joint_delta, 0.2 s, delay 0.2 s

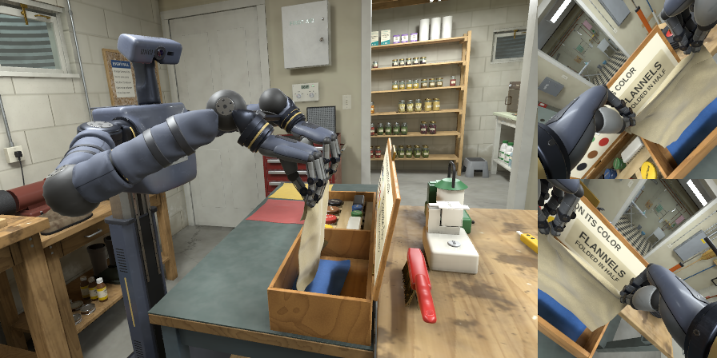R joints 75 51 -54 90 -116 67 -164, 667 -279 238, 21 2 -98, 94 29 20, 0, tips 15 44 125, 21 54 127, 2 49 126, -13 47 121, -27 49 109. L joints 95 4 -83 76 49 -77 62, 648 -91 238, 21 2 -98, -96 20 -20, 0, tips 16 -39 126, 22 -51 126, 8 -50 127, -13 -47 122, -28 -49 109. Torso joints 714. Base. Camera 854 -855 432, -41 88 -25, 91 41 -7

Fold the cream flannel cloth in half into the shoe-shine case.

R532513512525522544509500t504537481i498476489m503490495r500501500l500500500 L533498530520526453495500t504461480i496523489m496513493r500500500l500499500 B500500500
